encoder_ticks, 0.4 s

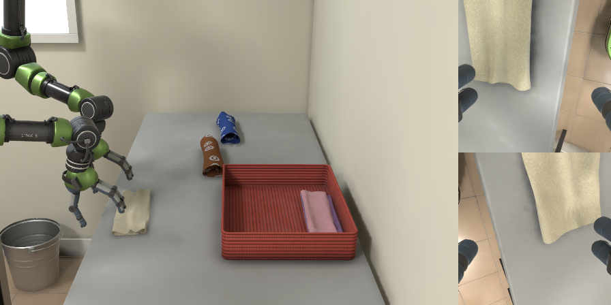R joints -26 -18 97 7 -93 27, 332 -113 853, 41 -1 -91, 91 -2 41, 103, tips 0 -61 146, 12 59 147, -12 59 147. L joints -30 -19 98 7 -93 28, 318 100 854, 41 -1 -91, -91 2 -41, 103, tips 0 61 146, 12 -60 147, -12 -59 147. Torso joints 815. Base. Camera 687 -1497 1587, -1 93 -37, 100 1 0
1752,1844,3150,2127,992,2351,103,0,-61,146,12,59,147,-12,59,147,1709,1832,3159,2133,995,2370,103,0,61,146,12,-60,147,-12,-59,147,815,0,0,2048

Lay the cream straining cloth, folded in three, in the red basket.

1752,1861,3077,2127,1047,2344,104,0,-60,146,12,60,147,-12,60,147,1709,1849,3086,2134,1051,2362,104,0,61,146,12,-59,147,-12,-60,147,815,0,0,2048
